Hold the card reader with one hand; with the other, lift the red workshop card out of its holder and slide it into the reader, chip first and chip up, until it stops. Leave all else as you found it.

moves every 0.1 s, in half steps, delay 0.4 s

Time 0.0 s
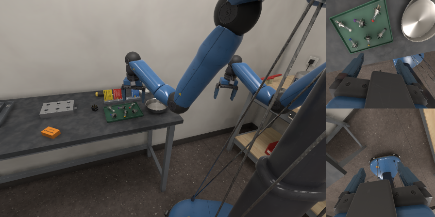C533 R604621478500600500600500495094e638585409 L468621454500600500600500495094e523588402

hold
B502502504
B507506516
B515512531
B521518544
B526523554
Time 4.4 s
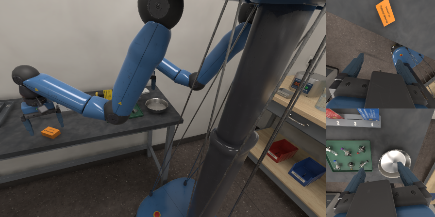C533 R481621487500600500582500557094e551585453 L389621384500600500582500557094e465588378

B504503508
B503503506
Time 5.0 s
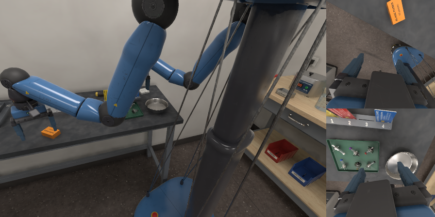C533 R472621485500600500579500561094e543585454 L385621378500600500579500561094e461588374

hold
hold
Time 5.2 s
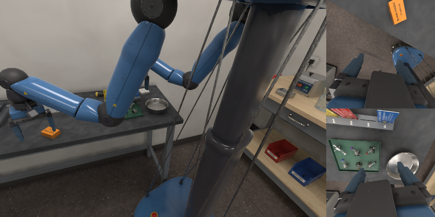C533 R471621484500600500579500561094e542585454 L384621377500600500579500561094e460588374

hold
hold
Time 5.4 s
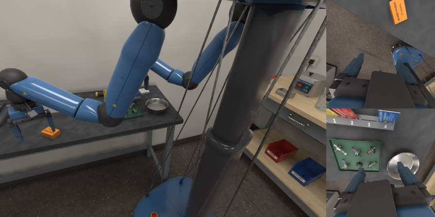C533 R471621484500600500579500561094e542585454 L384621377500600500579500561094e460588374

hold
hold
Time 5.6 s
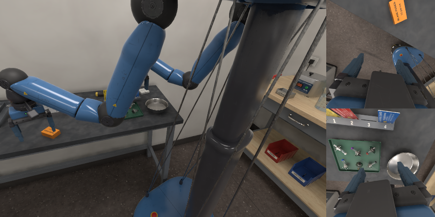C533 R471621484500600500579500561094e542585454 L385621377500600500579500561094e460588374

hold
hold
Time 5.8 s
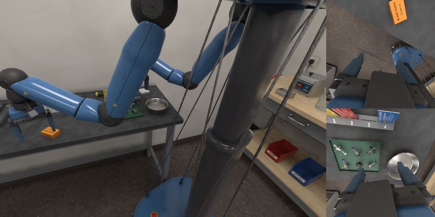C533 R471621484500600500579500561094e542585454 L385621377500600500579500561094e460588374

hold
hold
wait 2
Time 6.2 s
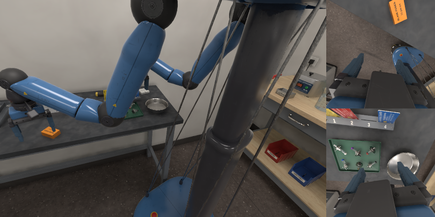C533 R471621484500600500579500561094e542585454 L385621377500600500579500561094e460588374

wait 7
R501500513 L504500511500504504500
R501500531504502502500 L507500523500510509500
R504498556505504504500 L516500544499518506500
R506500581507506505500 L524500563500526504500
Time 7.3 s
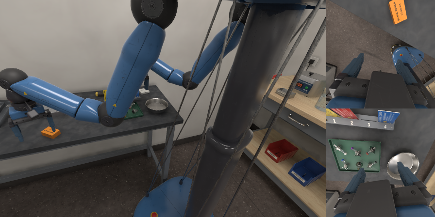C533 R471621484500600500579500561094e542585454 L385621377500600500579500561094e460588374

R506500599508506506500 L530500577501532503500
R505500607508506506500 L531500584499536502500
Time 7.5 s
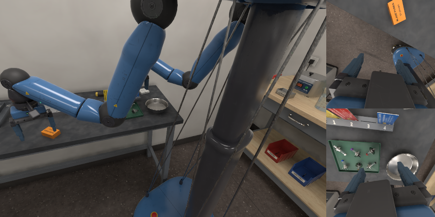C533 R471621487500600501579500561094e542584456 L385621379497600500581503558094e463589374

R505498607508506506500 L533500584500536500500
R505498607510506507500 L533500584500536500500
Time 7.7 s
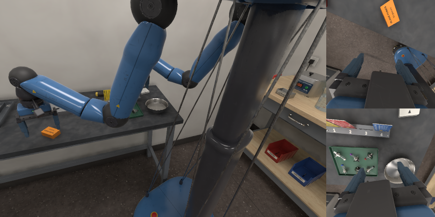C533 R472621494498600503580500560094e542584457 L387621384496600500585504553094e464589375

R504500605510506507500 L533502583500536500500
R504504600510506507500 L533502583500536500500
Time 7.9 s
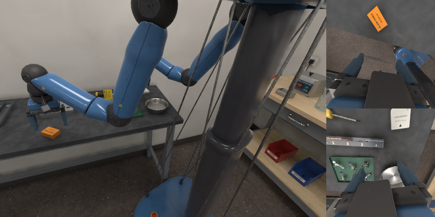C533 R473621508496600506582500557094e541582463 L391622395494600501592505538094e468590378

R505522583508506506500 L533502583501536498500
R504544561507504503500 L533500584501536498500
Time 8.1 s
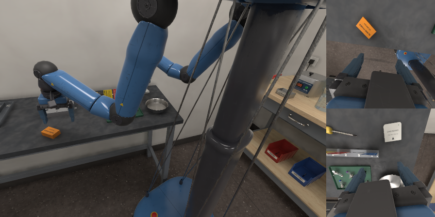C533 R473621520494599510583500555094e540580468 L395622405494600501597505524094e470591381

R501564533504502502500 L533500583499534497500
R500572511 L533500583499536497500
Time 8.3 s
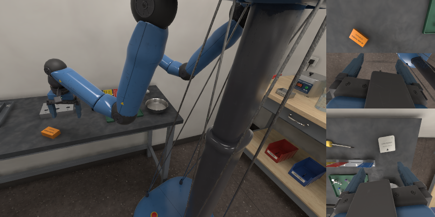C533 R474622531491599513584500554094e539577473 L399622414495600502599505511094e471591383

R500560500 L533500583499536497500
R501538498502500501500 L533502583499536497500
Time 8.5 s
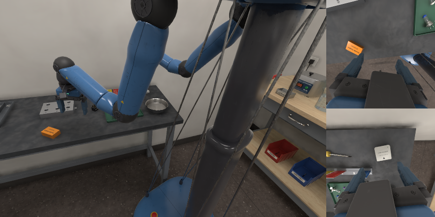C533 R474627539491598515585500552094e539576476 L403622424495600502600505497094e471590386

R501518498 L533502583499536497500
L533500583499536497500
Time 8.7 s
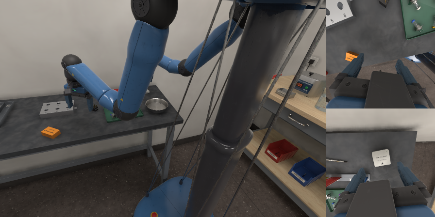C533 R474635541490598516586500552094e539575477 L407622433497600502598504483094e471590389

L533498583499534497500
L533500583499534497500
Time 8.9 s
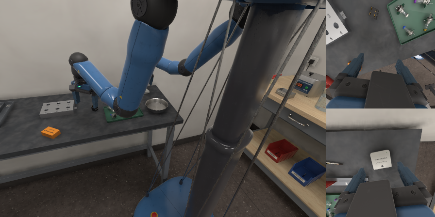C533 R474638540490598516586500552094e538575477 L409622440498600501596503472094e470589391

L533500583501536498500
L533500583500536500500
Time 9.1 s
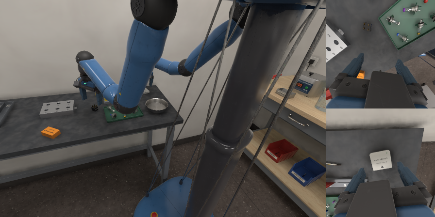C533 R474640540490598516586500552094e539575477 L414623451499600500590501456094e469587397

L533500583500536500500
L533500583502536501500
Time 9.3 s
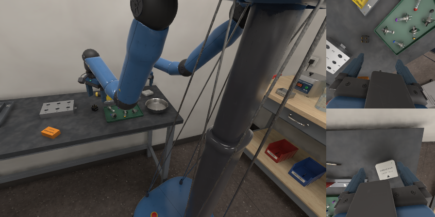C533 R474640540490598516586500552094e539575477 L418623461500600500583500444094e468585403

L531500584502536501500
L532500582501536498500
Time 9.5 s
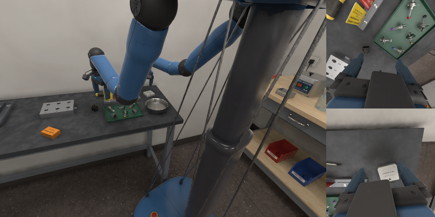C533 R474640540490598516586500552094e539575476 L422623470500600499574500433094e468583408

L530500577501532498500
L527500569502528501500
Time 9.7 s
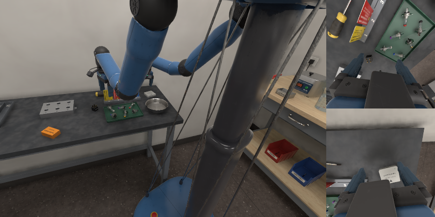C533 R474640540490598516586500552094e539575476 L425623479500600499564500423094e468580414

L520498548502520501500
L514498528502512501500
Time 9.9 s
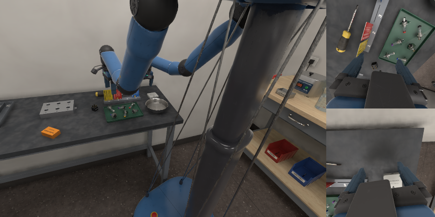C533 R474640540490598516586500552094e539575476 L429623489500600499553499415094e468576420

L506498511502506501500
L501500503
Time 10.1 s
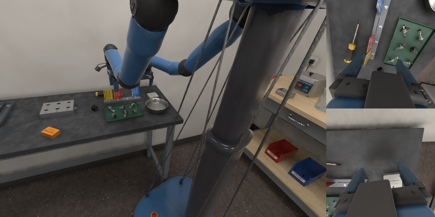C533 R474640540490598516586500552094e539575476 L431623495500600499545499411094e468574423

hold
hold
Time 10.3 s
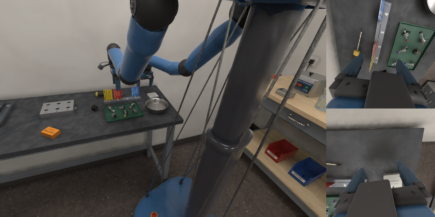C533 R474640540490598516586500552094e539575476 L434623500500600500538500408094e468570428

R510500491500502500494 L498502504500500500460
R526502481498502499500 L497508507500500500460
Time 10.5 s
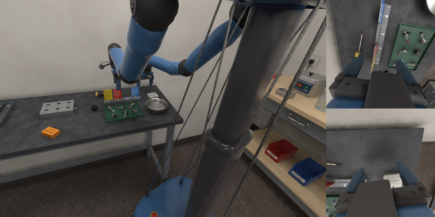C533 R474640540490598516586500552094e539575477 L434623500500600500537500407094e468570428

R548506466496504498500 L493514510501500498460
R564506454495506498500 L492518514
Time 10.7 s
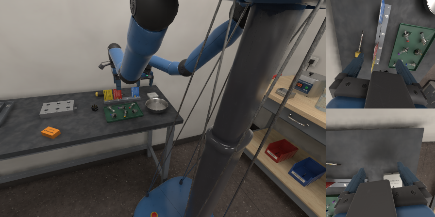C533 R474640540490598516586500552094e539575476 L434623500500600500537500407094e468570428

R565508452495506496500 L495520511500500500460
R553512460497506497500 L498518505500500500461
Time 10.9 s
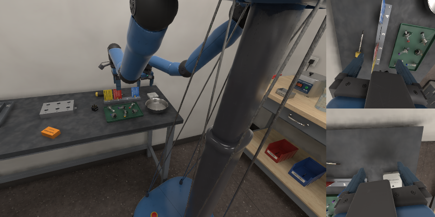C533 R477640538490598516586500551092e541578474 L433624501500600500537500407094e468569429

R532520477496504498500 L499520502
R514530493 L499522502
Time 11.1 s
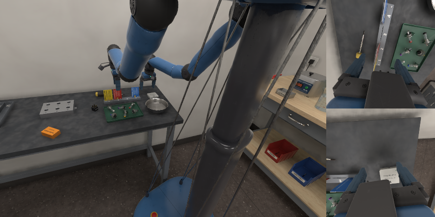C533 R482641535491599515587500549088e544580472 L433626502501600500537500407079e467569430

R502536501 L499524502
R498538504 L500522500
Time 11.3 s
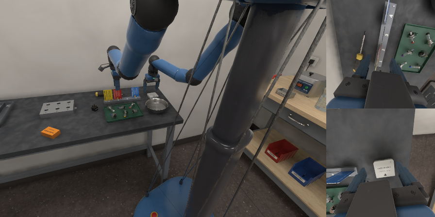C533 R489642530493599514588500548088e550584467 L432628504501600500537500407054e466567431

R498528504 L500514500
R499516502 L500506500
